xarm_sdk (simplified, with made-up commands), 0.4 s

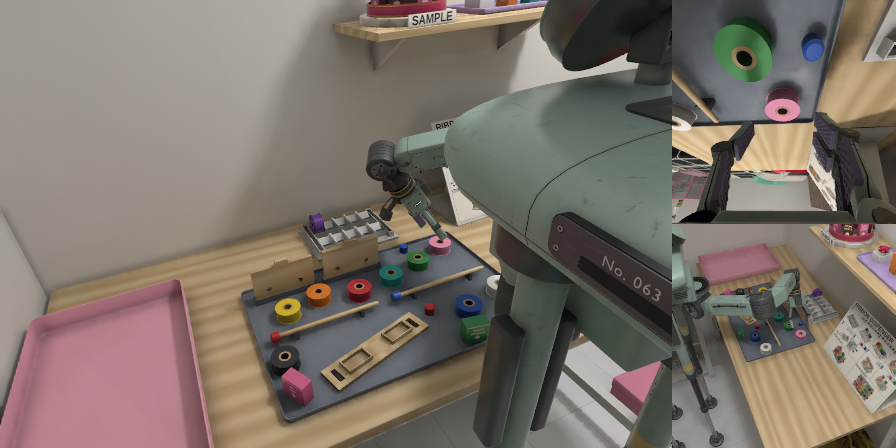R 696 -92 82, 1 -55 -84, 100 1 0, 74. Base. Camera -148 392 668, 83 -23 -51, -30 -95 -7
arm.set_servo_cartesian([695.5, -91.8, 81.6, 180.0, 33.3, 90.7])
arm.set_gripper_position(525)
base.move(0.0, 0.0, 0.0)

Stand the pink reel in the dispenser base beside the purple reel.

arm.set_servo_cartesian([692.5, -97.0, 74.8, 180.3, 35.0, 91.0])
base.move(-0.1, -0.2, 0.0)
